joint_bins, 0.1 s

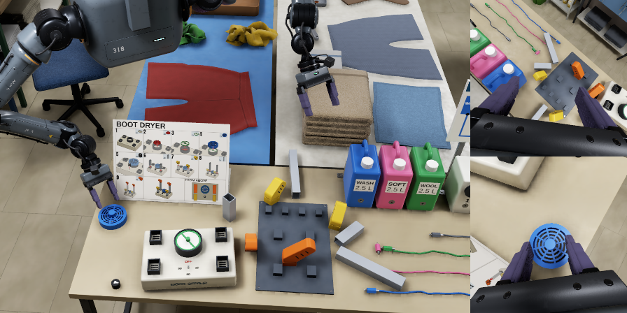R joints 9 58 -100 114 50 -40 -133, 227 -229 935, 58 11 -80, 18 -98 0, 54. L joints 30 96 -33 126 -54 -20 -57, 471 451 1295, 61 5 -79, 9 -100 0, 94. Torso joints 677. Base. Camera 1569 -390 2383, -65 32 -69, 44 90 0

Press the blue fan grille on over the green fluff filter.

129 125 130 121 123 129 133 148 128 128 128 128 128 128 128 255 128 128 128 128
